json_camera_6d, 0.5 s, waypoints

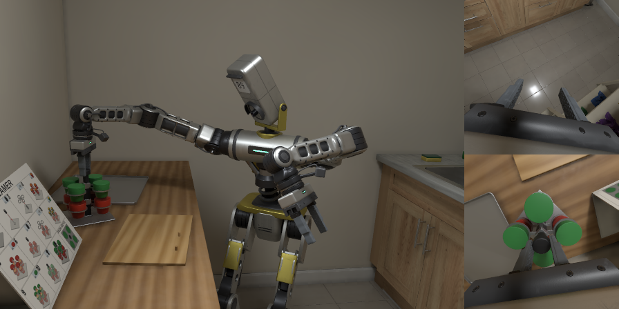R -529 60 1435, -3 97 25, -5 24 -97, 32. L 213 199 1006, 46 88 -11, -55 18 -81, 72. Base. Camera 607, 4 -97 -24
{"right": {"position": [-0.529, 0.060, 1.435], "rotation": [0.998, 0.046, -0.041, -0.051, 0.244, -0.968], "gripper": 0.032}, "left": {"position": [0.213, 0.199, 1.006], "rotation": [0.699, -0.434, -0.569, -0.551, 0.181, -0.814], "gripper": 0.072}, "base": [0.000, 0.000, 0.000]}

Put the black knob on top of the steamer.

{"right": {"position": [-0.529, 0.065, 1.438], "rotation": [0.402, 0.238, -0.884, -0.915, 0.064, -0.399], "gripper": 0.000}, "left": {"position": [0.212, 0.199, 1.005], "rotation": [0.698, -0.434, -0.570, -0.551, 0.181, -0.814], "gripper": 0.072}, "base": [0.000, 0.000, 0.000]}
